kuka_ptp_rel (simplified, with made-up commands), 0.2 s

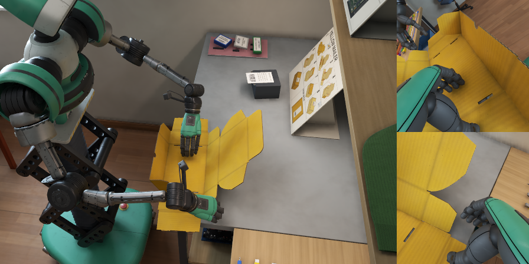R joints 22 24 -5 84 47 -73 2, 532 -235 852, -19 38 -91, 98 14 -14, 66, tips 15 7 125, 21 88 126, 4 87 125, -13 88 122, -28 90 109. L joints 34 34 -48 90 77 -67 -56, 424 75 817, -4 -2 -100, -4 100 -2, 76, tips 15 -1 124, 21 -92 126, 4 -92 125, -12 -92 122, -27 -92 108. Torso joints 321. Base. Camera 646 -1051 2000, -11 71 -70, 99 14 -1

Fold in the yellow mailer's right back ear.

R: PTP_REL {A1 0.36, A2 -2.22, A3 0.70, A4 -2.79, A5 3.25, A6 0.70, A7 -1.19}
R: GRIP(65.8)
L: PTP_REL {A1 -0.05, A2 0.06, A3 -0.01, A4 0.19, A5 -0.07, A6 0.02, A7 0.13}
L: GRIP(61.1)
L: SET_thumb({thumb_x 1.2, thumb_y -1.1, thumb_z -0.9})
